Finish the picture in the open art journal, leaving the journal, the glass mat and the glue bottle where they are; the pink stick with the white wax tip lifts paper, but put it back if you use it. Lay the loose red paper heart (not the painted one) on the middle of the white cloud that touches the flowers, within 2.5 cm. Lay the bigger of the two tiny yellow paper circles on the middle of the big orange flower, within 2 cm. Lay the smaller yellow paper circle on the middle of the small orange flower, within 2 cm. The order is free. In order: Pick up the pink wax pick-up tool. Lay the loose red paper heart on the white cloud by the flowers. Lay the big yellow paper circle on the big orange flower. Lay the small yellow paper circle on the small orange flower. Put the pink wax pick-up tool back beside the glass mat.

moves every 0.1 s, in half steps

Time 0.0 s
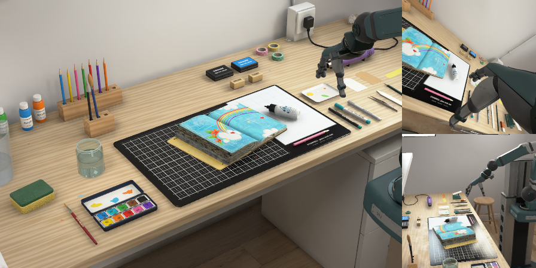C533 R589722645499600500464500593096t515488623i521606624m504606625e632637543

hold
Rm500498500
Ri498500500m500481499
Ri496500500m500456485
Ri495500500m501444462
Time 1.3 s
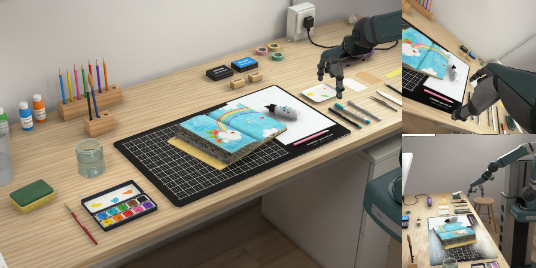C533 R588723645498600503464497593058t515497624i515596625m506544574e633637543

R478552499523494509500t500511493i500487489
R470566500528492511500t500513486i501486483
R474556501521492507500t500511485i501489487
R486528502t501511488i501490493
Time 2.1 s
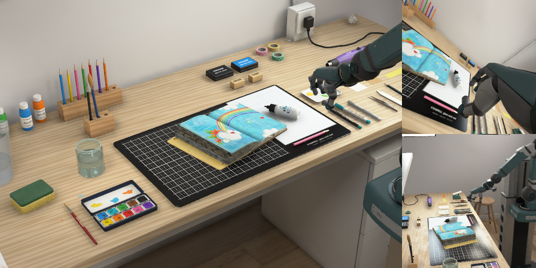C533 R582736646491598520460478589017t517524607i517569608m506544574e631636549

hold
Rt500502500
hold
Rt500503499
R498504500t500500499i500497499
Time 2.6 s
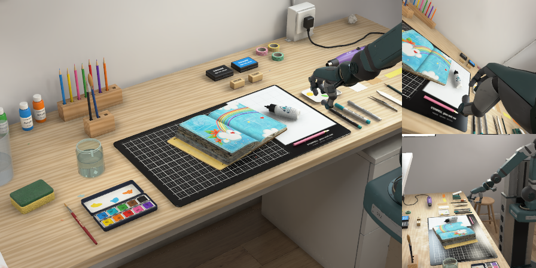C533 R582735646491598520460478589014t517526607i518567608m506544574e631636549

R490518501498498498500i500499500
R482538504496496497500t500500501
R473558507494494497500t500501500i500501500
R469570508494492497500
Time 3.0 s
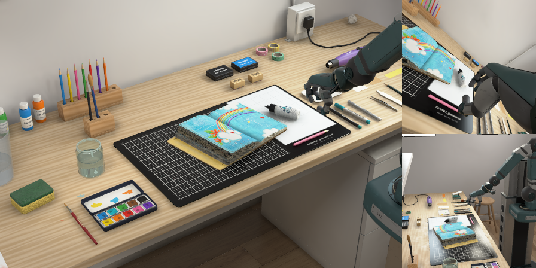C533 R580741647492598517458481588014t517526607i518566608m506544574e627635558

R471568508494494497500
R476558505496494497500
R484544502498496498500
R490530501498498500500
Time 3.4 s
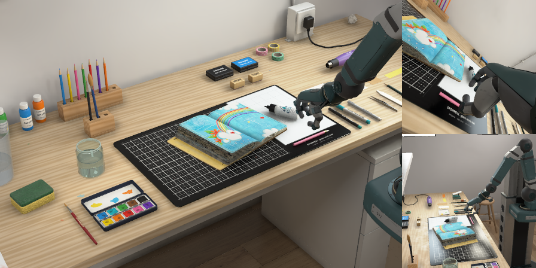C533 R574755648494599513453486587013t517527606i518567607m506544574e619637572

R494516501
hold
hold
R500506498498500498500
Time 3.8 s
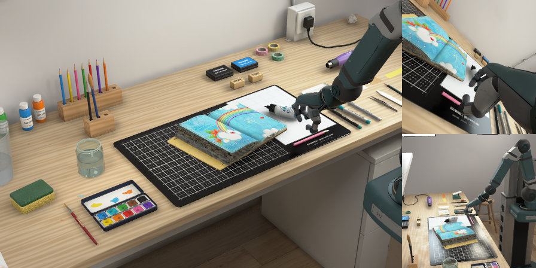C533 R573758648493599512453486587013t517527606i518567607m506544574e618638574

R500514498496500497500
R500524500494500497500
R500530500491500495500
R500532500491500495500
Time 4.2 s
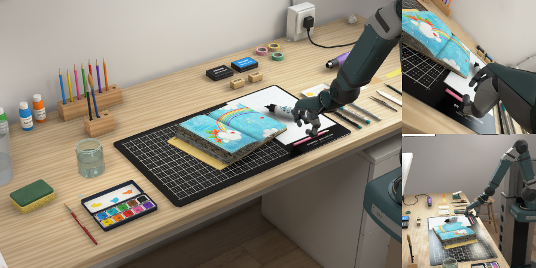C533 R573762648496600508452491588013t517527606i518567607m506544574e616639578

R500532498491500495500
R500528498494500497500
R498524500494500497500
R500520500494500497500
